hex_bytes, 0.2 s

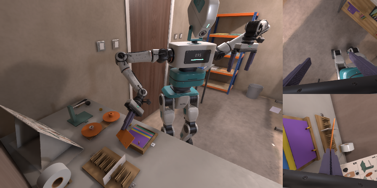R -100 528 567, -40 44 -81, -57 -80 -16, 2. L 655 273 864, 0 100 0, -98 0 -19, 128. Base. Camera 623, 0 47 88, 100 0 0

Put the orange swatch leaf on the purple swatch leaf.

81176B74975995E5F0FF7800800800800800800000800800800
